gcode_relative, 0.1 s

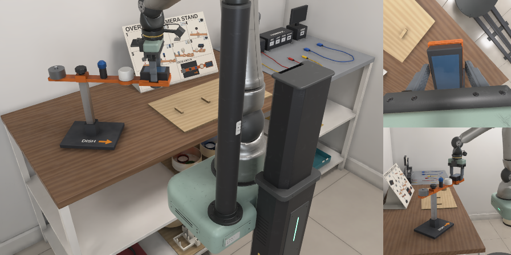R 422 30 274, 1 0 -100, -74 67 0, 68. Base. Camera -552 616 809, 66 -50 -56, -61 -79 -1

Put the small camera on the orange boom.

G91 G1 X0.0 Y0.0 Z15.0
